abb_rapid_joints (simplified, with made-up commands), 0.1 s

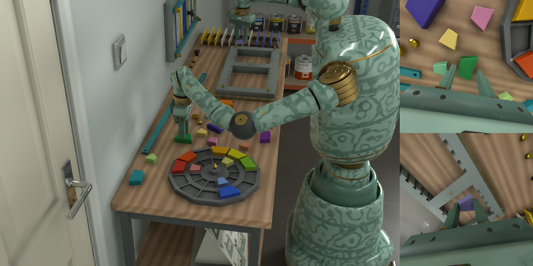R joints 130 77 -112 89 -123 115 -94, 490 -512 152, 0 -1 -100, 92 -38 0, 32. L joints 78 20 -52 73 107 -136 -91, 618 165 43, 0 0 -100, 2 100 0, 47. Torso joints 207. Base. Camera 276 1638 973, 16 -83 -53, -98 -19 -1
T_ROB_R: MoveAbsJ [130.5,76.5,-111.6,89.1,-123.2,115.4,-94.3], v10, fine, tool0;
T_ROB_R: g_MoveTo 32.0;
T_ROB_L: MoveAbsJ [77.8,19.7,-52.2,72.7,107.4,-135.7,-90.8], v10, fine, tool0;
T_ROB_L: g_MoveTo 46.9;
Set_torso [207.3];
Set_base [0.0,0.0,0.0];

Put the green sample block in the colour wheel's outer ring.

T_ROB_R: g_MoveTo 18.6;
T_ROB_L: MoveAbsJ [77.2,19.8,-52.0,73.1,106.5,-135.1,-91.2], v30, fine, tool0;
Set_base [0.1,0.0,0.0];
